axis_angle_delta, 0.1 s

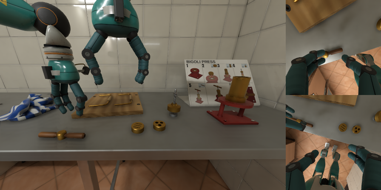R 423 53 201, 0 1 -100, 34 -94 -1, 76, tips 0 -47 145, 12 46 147, -12 46 147. L 473 223 95, 1 0 -100, -39 -92 -1, 42, tips 0 30 145, 12 -29 147, -12 -28 146. Base. Head 0 17. Camera 196 0 228, 96 0 -30, 0 -100 0

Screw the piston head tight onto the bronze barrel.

right position: 0.0 0.0 0.0; thumb: 0.0 0.0 0.0; index: 0.0 0.0 0.0; middle: 0.0 0.1 0.0
left position: -0.4 1.2 -0.3; rotation: 0.00 0.00 -1.00 14.5; gripper: 4.2; thumb: 0.0 0.0 0.0; index: 0.0 0.0 0.0; middle: 0.0 0.0 0.0
base: 0.0 0.0 0.0
head: 0.1 0.0
